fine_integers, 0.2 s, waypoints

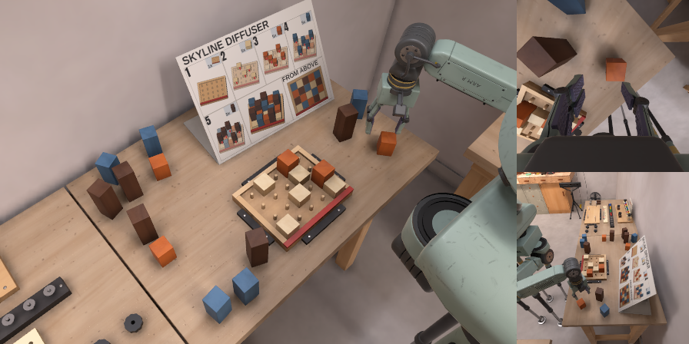R 528 -232 971, 1 1 -100, -74 -67 -1, 62. Base. Camera 168 457 1749, 46 -36 -81, -62 -79 0
52847,-23166,97051,-28596,12701,-71,6230,0,0,0

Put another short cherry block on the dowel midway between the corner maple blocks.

51933,-25626,95851,-28675,12724,-44,6231,-1,5,1
